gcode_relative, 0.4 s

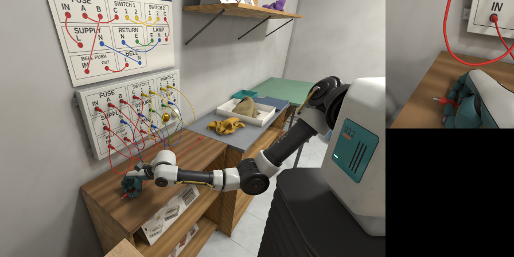R 672 -218 811, 36 40 -84, 77 -63 4, 1, tips 18 34 106, 19 57 108, 6 44 68, -10 40 60, -21 39 54. Base. Camera 405 329 1404, 1 -88 -47, -100 -1 0

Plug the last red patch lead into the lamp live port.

G91 G1 X-51.0 Y24.9 Z68.6 A0.0 B0.0 C-0.6 S0.5
M100 (thumb) -0.2 1.8 -0.8
M100 (middle) 0.0 1.0 -1.9
M100 (ring) 0.0 0.9 0.2
M100 (little) -0.5 1.1 -1.0
